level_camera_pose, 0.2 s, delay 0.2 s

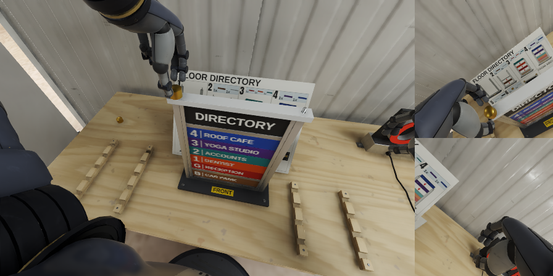R 431 309 257, 19 91 36, 16 -39 90, 24, tips 15 27 124, 24 66 125, 7 67 125, -10 40 67, -21 39 59. L -61 172 280, 0 100 0, -20 0 -98, 36, tips 14 -21 124, 23 -72 126, 6 -72 126, -10 -40 66, -21 -39 59. Base. Head 23 50. Camera 543, 0 76 65, 100 0 0
R608577314519591536516461590024t500500500i500500500m500500500r500500500l500500500 L485543320500600500480500402036t500500500i500500500m500500500r500500500l500500500 B500500500 E500500

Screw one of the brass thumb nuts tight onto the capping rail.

L485547319500600500480500402036
